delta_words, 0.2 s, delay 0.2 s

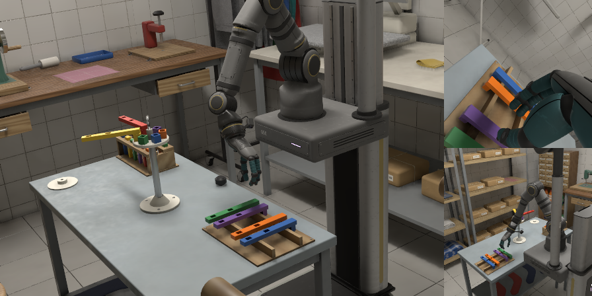R 14 655 1490, -3 100 -7, 47 -5 -88, 27, tips 12 20 104, 17 59 105, 4 59 105. Base. Camera 775, -3 35 94, 100 9 0

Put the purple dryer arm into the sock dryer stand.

R right 18 down 51 near 11 ccw 6 close 1t500500500i500500500m500499500 B500500500
